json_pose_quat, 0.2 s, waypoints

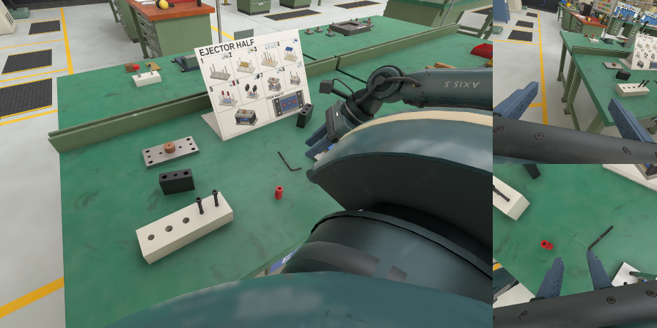R 269 -482 125, 44 29 -85, 55 -83 0, 36. L 278 390 265, 79 -53 -32, -56 -83 0, 110. Base. Head -46 45. Camera 86 -58 498, 49 -50 -71, -72 -70 0
{"right": {"position": [0.269, -0.482, 0.125], "rotation": [0.078, -0.921, -0.276, -0.264], "gripper": 0.036}, "left": {"position": [0.278, 0.390, 0.265], "rotation": [0.171, 0.776, -0.238, 0.559], "gripper": 0.110}, "base": [0.000, 0.000, 0.000], "head": [-0.797, 0.787]}

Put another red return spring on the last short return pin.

{"right": {"position": [0.273, -0.443, 0.118], "rotation": [0.103, -0.896, -0.347, -0.258]}}
